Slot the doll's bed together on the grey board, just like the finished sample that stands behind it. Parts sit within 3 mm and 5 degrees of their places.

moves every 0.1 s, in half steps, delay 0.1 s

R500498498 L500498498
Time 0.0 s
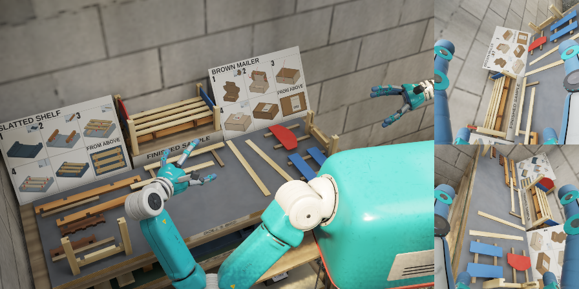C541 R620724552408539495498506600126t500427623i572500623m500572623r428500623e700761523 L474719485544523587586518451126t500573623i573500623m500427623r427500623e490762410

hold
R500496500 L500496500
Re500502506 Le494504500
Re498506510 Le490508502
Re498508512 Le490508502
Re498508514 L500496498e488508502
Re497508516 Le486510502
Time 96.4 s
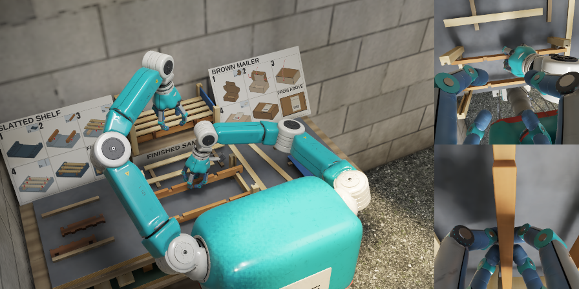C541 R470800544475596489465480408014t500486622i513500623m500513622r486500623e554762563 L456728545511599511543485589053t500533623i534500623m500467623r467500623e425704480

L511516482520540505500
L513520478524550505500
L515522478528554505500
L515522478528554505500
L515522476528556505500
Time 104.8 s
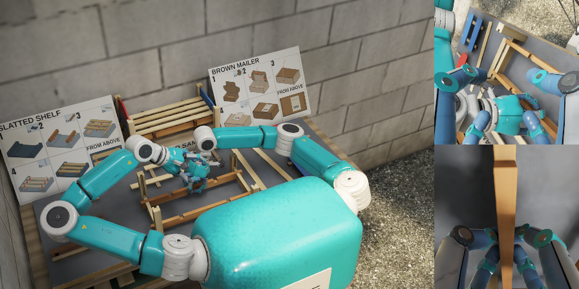C541 R470805544476596487465479409015t500485622i513500623m500514622r485500623e554766562 L473759523568566530519524405062t500538623i537500623m500463623r463500623e391742455

Rt500498500i502500500m500503500r497500500 L432514486491470516500
Rt500497500i503500499m500503499r496500499 L413516483489460520500
Rt500491501i512500499m500509500r490500500 L399516483487454522500
R504488498t500483500i519500498m500516499r486500500 L393518480487452524500
R506474500t500488500i516500499m500514500 L391518480487452526500
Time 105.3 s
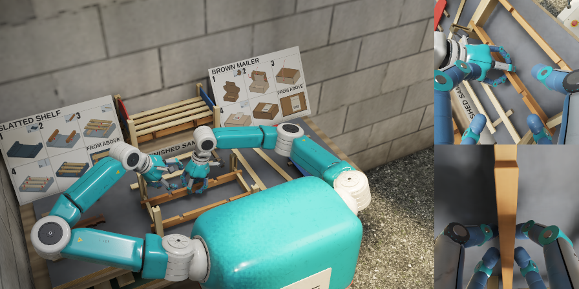C541 R470806544476596487465479409029t500478623i521500623m500520623r478500623e554766562 L450764519544579543547520414071t500542623i542500623m500458623r458500623e390737438

R510458502504496500500t500494500i508500500m500508500r493500500 L393522480485452524500
R516444501508492498500 L397528480485452524500
R518434497514482498500i499500501 L401538483487454524500
R520428491522470499500 L405546483489458522500
R523428485528462499500i499500500 L406554485489458520500
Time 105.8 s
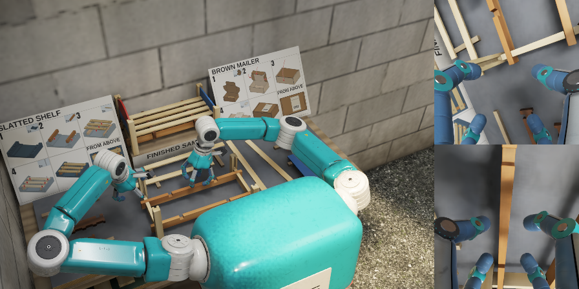C541 R474792544478597493474487404049t500469623i532500623m500531623r469500623e555759563 L421773513507590543576524439071t500542623i543500623m500458623r458500623e392735425

R525428483534456499500 L410560485489460520500
R525430481536452497500 L416560487489462520500
R523430481538452497500 L424556487491466518500
R523430481538452499500 L440544490494472514500e498504508
R525432481536454499500 L460528493496482510500e498504508
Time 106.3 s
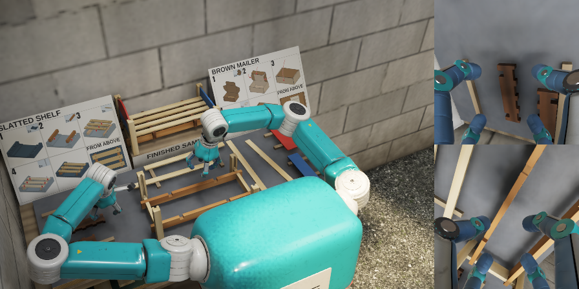C541 R480774540477596516516520403049t500469623i531500623m500531623r469500623e555743562 L397789509478592531588532465071t500542623i543500623m500458623r458500623e392738423

R527430481536452497500e516434489 L480512497498490506500e498504506
R525430481536452497500e525422485 L492504496
R523432481536456497500e527428485
R523440483532460499500e522450489
R516454487524468499500e516470493
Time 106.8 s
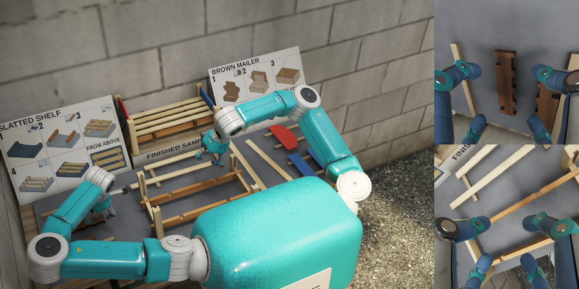C541 R486755535467587536554549431049t500469623i531500623m500531623r469500623e560725559 L393792508473592528589535471071t500542623i543500623m500458623r458500623e392738424

R512468492516478499500 L502498500
R506480496510488500500
hold
hold
R500498498 L500498500498500500500
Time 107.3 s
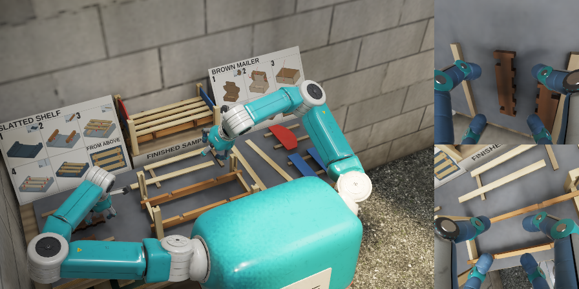C541 R488750534462583541563556446049t500469623i531500623m500531623r469500623e563720558 L393792508473592528589535471071t500542623i543500623m500458623r458500623e392738424

L494504504494498496500
L486514510488498490500
L477530517479498481500
L469540523471498475500
L469548523471498473500
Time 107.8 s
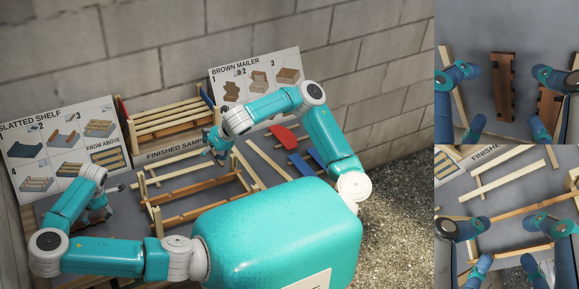C541 R488750534462583541563556445049t500469623i531500623m500531623r469500623e563720558 L389797511483597516593521469071t500542623i543500623m500458623r458500623e390740430

L473552519475496477500
L484546511482498485500
L492538506492500494500
L496526500498500498500
L498516498
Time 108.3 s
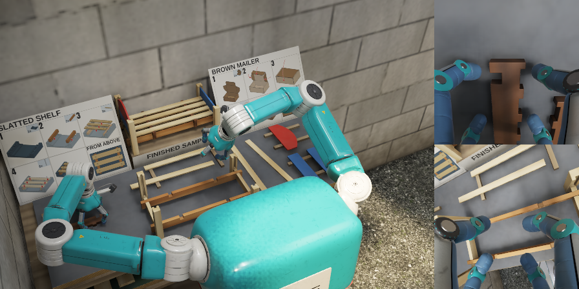C541 R488750534462583541563556445049t500469623i531500623m500531623r469500623e563720558 L384810515499600500595501468071t500542623i543500623m500458623r458500623e389749443

hold
L502500500
hold
hold
L502498498t500496500i496500500m500504500r504500500
L504498496t500495500i495500500m500505500r505500500
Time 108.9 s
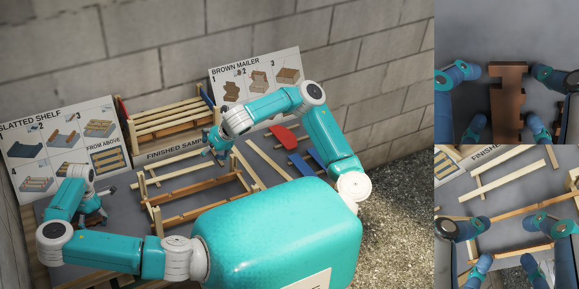C541 R488750534462583541563556445049t500469623i531500623m500531623r469500623e563720558 L384811515499600500595501468071t500542623i543500623m500458623r458500623e388750444

Lm500505500
Lt500496500i495500500m500505500r505500500
Lt500496500i495500500m500505500r505500500
Lt500496500m500505500r505500500
Lt500496500i495500500m500505500r505500500
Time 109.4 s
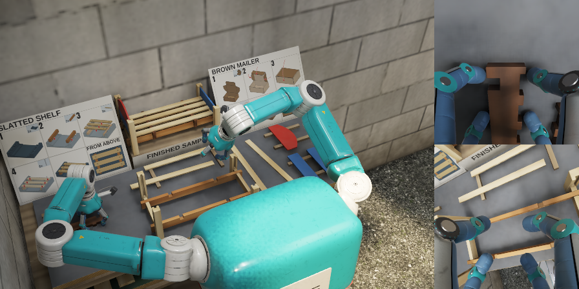C541 R488750534462583541563556445049t500469623i531500623m500531623r469500623e563720558 L385812514499600500595501468059t500536623i536500623m500464623r464500623e388750443

Lt500496500i495500500m500505500r505500500
Lt500496500m500505500r505500500
Lt500496500i496500500m500505500r505500500
Lt500496500i496500500m500501500r505500500
Lt500498500i496500500r499500500
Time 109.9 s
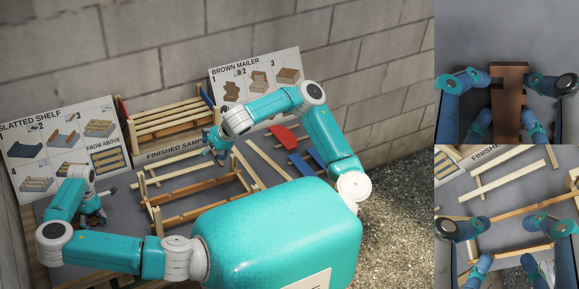C541 R488750534462583541563556445049t500469623i531500623m500531623r469500623e563720558 L384812514499600500595501468047t500530623i530500623m500470623r470500623e388750443

Lt500501500i496500500
Li496500500
Li496500500
Li496500500
Li499500500m500502499r501500500
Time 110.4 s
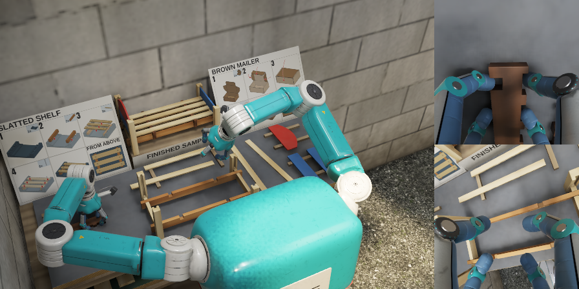C541 R488750534462583541563556445049t500469623i531500623m500531623r469500623e563720558 L384812514499600500595501468048t500530623i525500623m500469624r469500623e388750443

Lt500493498i490500496m500512496r512500496
Lt500485495i481500491m500522492r522500492
Lt500482493i476500487m500527488r527500488
hold
Li480500490m500526488
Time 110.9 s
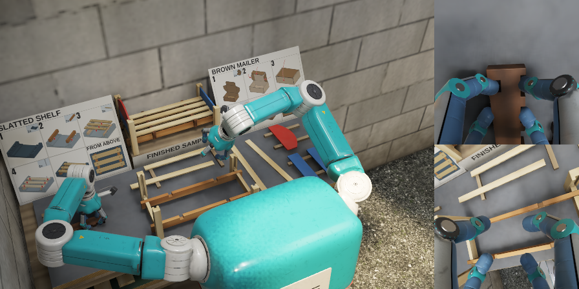C541 R488750534462583541563556445049t500469623i531500623m500531623r469500623e563720558 L385812514499600500595501468039t500524621i520500621m500472622r473500622e388750443

Lt500488495
Rt500496500i504500500m500504500r496500500 L500496500
R496508504 L500488500i481499490r524499489
R492518510 L502474500
R485528516500498500500 L508454502498496498500t500491496i484499491m500525488r524499489
R483534519 L516436509496492492500i484498492r523498489
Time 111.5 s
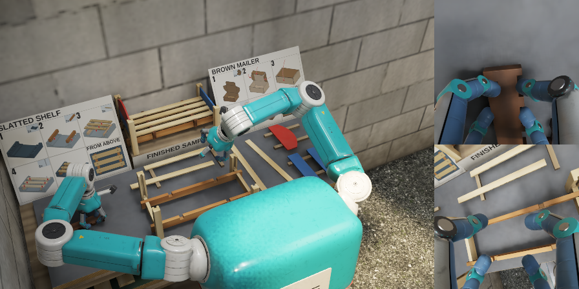C541 R487751535462583541563556445055t500466623i534500623m500534623r466500623e563722559 L385810514499600500595501468036t500522621i518500620m500472622r473500622e388749443

R483532519 L525418519493488484500i484498492r524498489
R488524514 L537408527491484480500i484498492m499526488r524498488
R494512506 L547400534489478474500t500492496i484497492m499526488r524497488
R500502500 L553398536487474470500i484497492m499526488r524497489
L555400536487474470500i484497492m499526488r524497489
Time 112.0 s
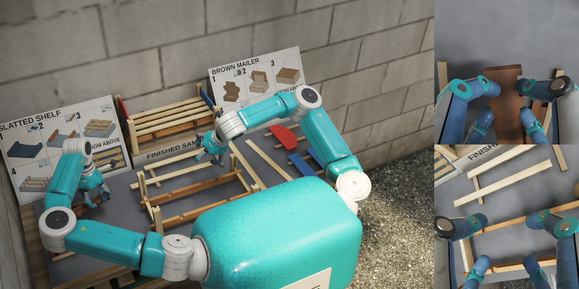C541 R483759540462583540563556446056t500465623i535500623m500535623r465500623e562727560 L393788520516599495597483482036t500522621i518500620m500472622r473500622e390744453

L559404536487474470500i484496492m499526488r524496489e524470559
L567422534485474467500i484496492m499526488r524496489e524476551
L581438531485472465500i485496492m498526488r524496489e519492543
L593464527485470463500i485495493m498526488r524495489
L605482524485468459500i485495493m498526488r524495489
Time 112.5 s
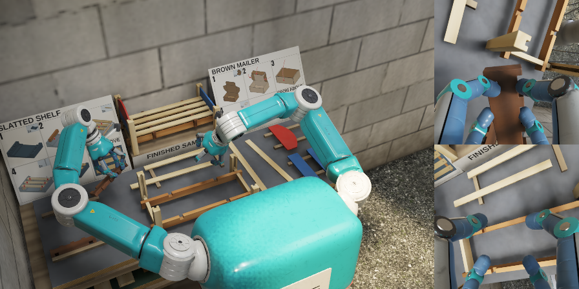C541 R483759540461583540563556446056t500465623i535500623m500535623r465500623e562727560 L412765530547588491588453509036t500522621i518500620m500472622r473500622e396739467

L613496522483466457500i485495493m498526488r524495489
L617502522483466459500i485495492m498526487r524495488
L617506526485468461500i485495492m498526487r524495488
L613512530487472464500t500493497i485494493m498526488r524495489e498532506
L611518536489474466500i485494493m498526487r524494488e503530516
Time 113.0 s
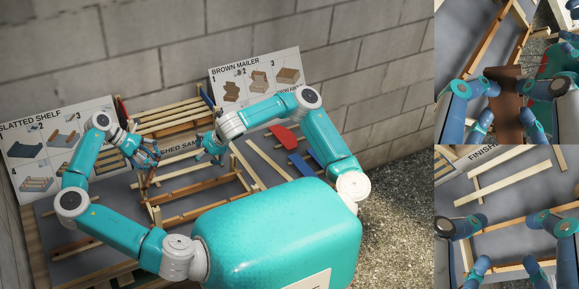C541 R483759540461583540563556446056t500465623i535500623m500535623r465500623e562727560 L443763538578563499558429540036t500522621i518500620m500472622r473500622e396746470

L609524542489476470500i485494493m498526487r524494488
L599526541491478474500i486494493m498526487r524494488
L585522537493482478500i486494493m498526487r524494488
L563516526495486484500i486494493m498527487r524494488
L541510515496490490500t500494497i486493493m498527487r524494488
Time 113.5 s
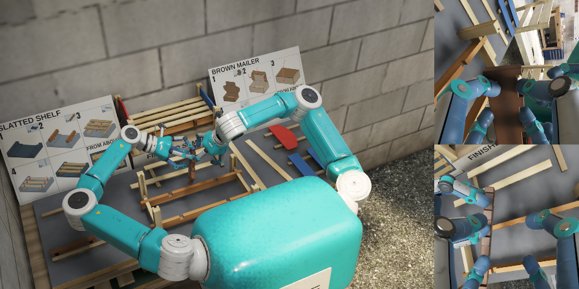C541 R483759540461583540563556446056t500465623i535500623m500535623r465500623e562727560 L468768549590542510530422556036t500522621i518500621m500472622r473500622e398755477

L522504507i486493493m497527486r524493488
Li486493493m497527486r524493488
Li486493493m497527486r524493488
Lt500494498i487493494m497527487r524493488
R500498500498500500500 Li487492494m497527487r524493488
R500504504494500500500 Lt500495498i487492494m497527487r524493488
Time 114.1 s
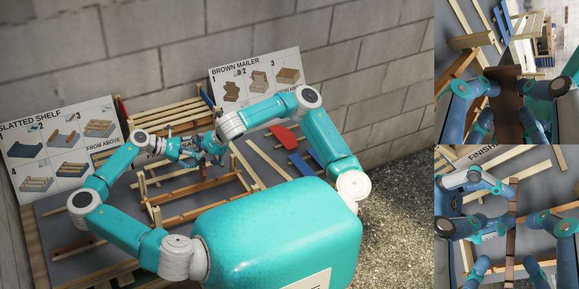C541 R483759540461583540563556446056t500465623i535500623m500535623r465500623e562727560 L475771553592537515522422559036t500522621i518500621m500472622r473500622e400757479

R500512508488500498500 Li487492494m497527487r524493488
R496524514484500497500 Li487492494m497527486r524492488
R491532516486500498500 Li487492494m497527486r524492488
R489536516490500498500 Li487492494m497527486r524492488
R488534514 Li487492494m497527486r524492488
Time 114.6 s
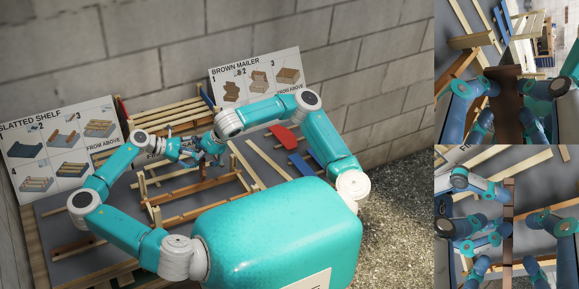C541 R482765543463587531564548440056t500465623i535500623m500535623r465500623e563732563 L475771553592537515522422559037t500522621i518500621m500472622r473500622e400757479

R490526508 Li488492494m497527486r524492488
R494518504 Li488492494m497527486r524491488
R496506500 Li488492494m497527486r524491488
Li488492494m497527486r524491488
Li488492494m497527486r524491488
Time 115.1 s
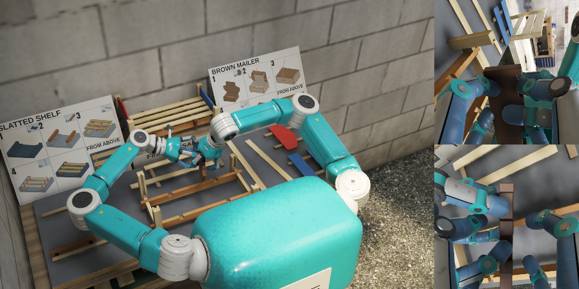C541 R480772545464588530564547440056t500465623i535500623m500535623r465500623e562736564 L475771553592537515522422559037t500522621i518500621m500472622r473500622e400757479

Lt500496498i488492494m496527486r524491488
Rt500503500i496500500m500497500r504500500 Li488492494m496527486r524491488
Rt500504500i495500500m500496500r505500500 Li488492495m496527486r524491488
Rt500504500i495500500 Li488492495m496527486r524491488
Rt500504500i495500500m500496500r505500500 Li488492495m496527486r524491488
Rt500504500i495500500m500496500r505500500 Li488492494m496527485r524491487
Rt500504500i495500500m500496500 Li488492494m496527485r524491487
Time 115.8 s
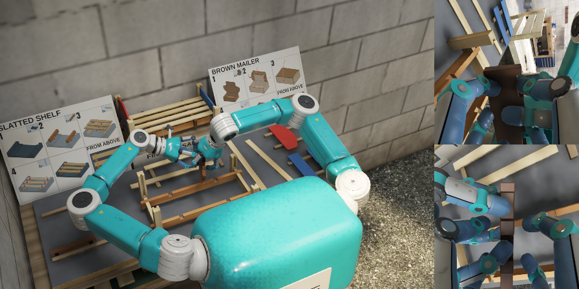C541 R480772545464588530564547440049t500469623i530500623m500531623r470500623e562736564 L475771553592537515522422559037t500522621i518500621m500472622r473500622e400757479

Rt500504500i495500500m500496500r505500500 Li488492495m496527486r524491488
Rt500504500i495500500m500496500r505500500 Li488492494m496527486r524491488
Rt500504500i495500500m500496500 Li488492494m496527486r524491488
Rt500504500i495500500m500496500r505500500 Li488492494m496527486r524491488
Rt500504500i495500500m500496500r505500500 Li488492495m496527486r524491488
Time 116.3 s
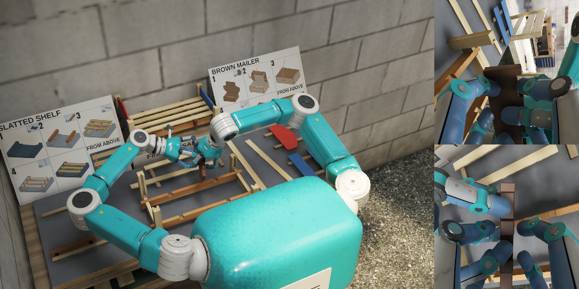C541 R480772545464588530564547440036t500476623i523500623m500525623r477500623e562736564 L475771553592537515522422559037t500522621i518500621m500472622r473500622e400757479

Rt500504500i495500500m500496500r505500500 Li489492495m496527486r524491488
Rt500504500i495500500m500496500r505500500 Li489492495m496527486r524491488
Rt500504500i495500500m500496500r505500500 Lt499496498i488492495m496527486r524491488
Rt500504501i494500500m500496501r505500500 Li489492495m495527486r524491489
Rt500504501i499500500m500496501r500500499 Li489492495m495527486r524491489
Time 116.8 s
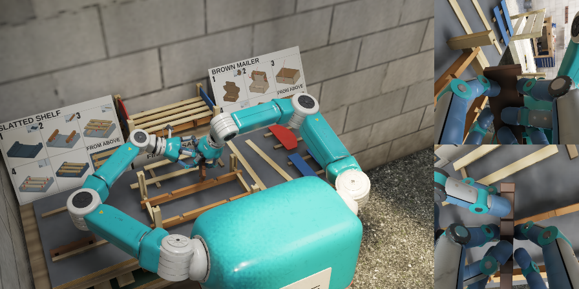C541 R480772545464588530564547440026t500481623i517500623m500520623r482500623e562736564 L475771553592537515522422559037t500522621i518500621m500472622r473500622e400757479

Rt500505500i500500499m500495500r500500499 Lt499496499i489492495m495527486r524491488
Rt500500499m500494500 Lt499496499i489492495m495527486r524491488
Rm500494499 Lt499496499i489492495m495527486r524491488
Rt500510496i486500494m500488494r512500495 Lt499496498i489492495m495527486r524491488
Rt500518491i476500487m500479487r522500488 Lt499496498i489492495m495527486r524491488
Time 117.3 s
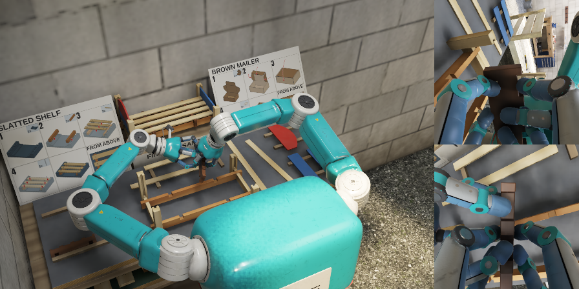C541 R480772545464588530564547440019t500483623i517500623m500515624r483500623e562736564 L475771553592537515522422559037t500522621i518500621m500472622r473500622e400757479

Rt500518491i476500486m500479486r523500487 Lt499496498i489492495m495527486r524491488
Lt499496498i489492495m495527486r524491488
Ri479500487 Li489492495m495527486r524491489
Lt499496499i489492495m495527486r524491489
Lt499496499i489492495m495527486r524491488
Lt499496499i489492495m495527486r524491488
Lt499497499i492497497m498521491r519497492
Lt500499500i497498499m499508498r507498498
Lt500501500i501500500m500499500r499500500
Lt500502500i502500500m500498500r498500500
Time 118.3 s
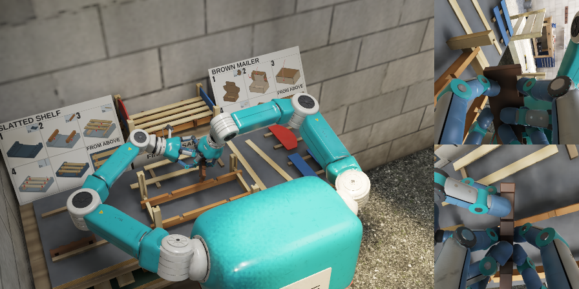C541 R480772545464588530564547440014t500486623i514500623m500513623r485500622e562736564 L475770553592537515522422559038t500523622i518500621m500471622r473500622e400757479

Lt500504500i503500500m500497500r497500500
Ri479499488r521499488 Lt500504500i505500500m500497500r496500500
Ri479499488r521499488 Lt500507500i514500501m500494500r494500500
Ri479499488r521499488 Lt500507501i518500502r493500500
R502496498500500500500t500518489i476499485m500477485r523499485 Li520500503m500499501r494500501
Rt500520487i473499482m500475482r526499482 Lt500503501i520500503
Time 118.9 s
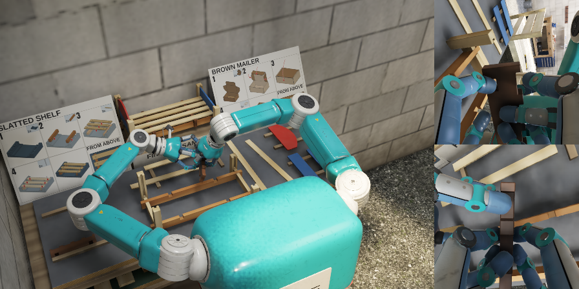C541 R480772545464588530564547439014t500486623i514500623m500513623r485500622e562736564 L475770553592537514522422559054t500532622i524500620m500464623r465500622e400757479

Rt500522486i471499480m500472480r528499480 Li520500503r497500501
R500496494i471499480r528499480 Li521500503m500501500
Ri471498480r528498480 Lt500501500i521500503r501500500
Ri471498479r528498479 Li522500503r504500500
Ri471498479r528498479 Li522500503
Ri471498479r528498479 L492496504i523500502
